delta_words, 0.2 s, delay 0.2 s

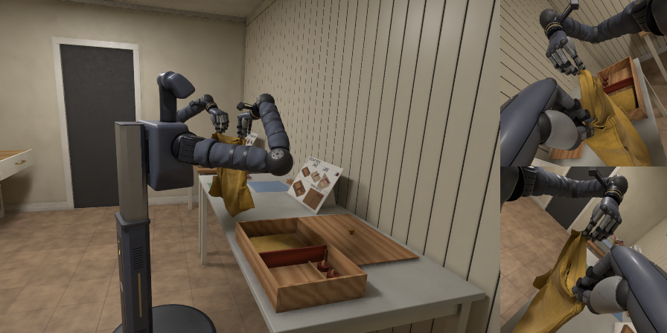R -38 141 1347, -18 94 29, -50 -34 80, 0, tips 12 42 124, 21 46 124, 1 51 127, -12 47 122, -28 49 109. L -152 140 1519, 20 94 -28, -55 34 76, 0, tips 14 -38 125, 21 -50 126, 3 -47 125, -12 -47 122, -28 -49 109. Base. Camera 605, 1 21 98, 100 -4 0

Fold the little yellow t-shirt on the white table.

R left 3 down 2 open 1t508535480i497482490m504486492r500500500l500501500 L left 3 down 2t507461479i498523489m502510494r500500500l500499500 B500500500
